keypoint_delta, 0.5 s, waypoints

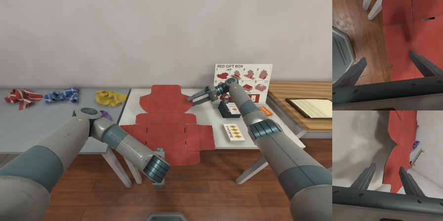R 166 520 629, -86 51 1, -48 -82 -31, 70. L -30 664 268, 0 91 40, 1 -40 91, 128. Base. Head 0 43. Camera 1436, 0 69 72, 100 0 0

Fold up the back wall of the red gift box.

R477495497481468487519532512 L500501501499502499499499498 B500500500 E499500
